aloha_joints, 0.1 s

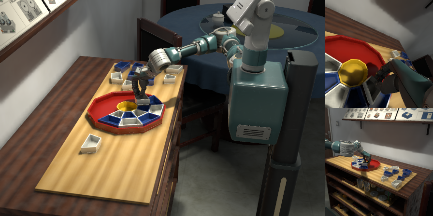R joints 73 80 -82 121 46 -78 84, 480 -360 82, -1 0 -100, 79 -61 -1, 0, tips 15 40 124, 23 54 125, 5 54 125, -10 43 56, -22 42 51. Torso joints 656. Base. Camera 174 1240 944, 11 -86 -49, -99 -14 3
[1.278, 1.403, -1.438, 2.110, 0.808, -1.367, 1.468, 0.00, 0.015, 0.040, 0.124, 0.023, 0.054, 0.125, 0.005, 0.054, 0.125, -0.010, 0.043, 0.056, -0.022, 0.042, 0.051, 0.656, 0.000, 0.000, 0.000]

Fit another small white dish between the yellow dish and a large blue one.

[1.258, 1.399, -1.446, 2.104, 0.787, -1.348, 1.482, 0.00, 0.017, 0.059, 0.117, 0.021, 0.046, 0.122, 0.005, 0.044, 0.120, -0.011, 0.043, 0.056, -0.022, 0.042, 0.050, 0.656, 0.000, 0.000, 0.000]
